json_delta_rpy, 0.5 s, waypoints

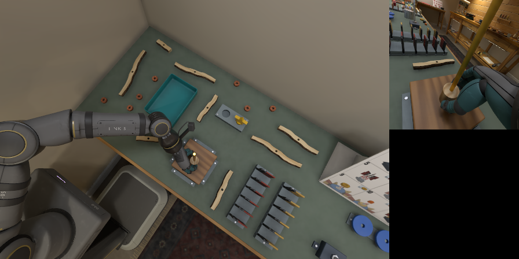R 490 -227 60, 28 -32 -90, -76 -65 0, 29, tips 13 18 104, 18 61 105, 3 58 106. Base. Camera 460 -251 729, 19 13 -97, 57 -82 0

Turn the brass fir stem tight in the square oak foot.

{"arm": {"position": {"x": -3.2, "y": -2.2, "z": -1.3}, "rotation": {"roll": 0.4, "pitch": 0.7, "yaw": 67.4}, "grip": 0.50, "thumb": {"thumb_x": -1.0, "thumb_y": -4.5, "thumb_z": 0.0}, "index": {"index_x": 0.0, "index_y": 4.2, "index_z": 0.0}, "middle": {"middle_x": 0.9, "middle_y": 7.8, "middle_z": -1.1}}, "base": {"forward": 0.2, "left": 0.0, "turn_left": 0.0}}
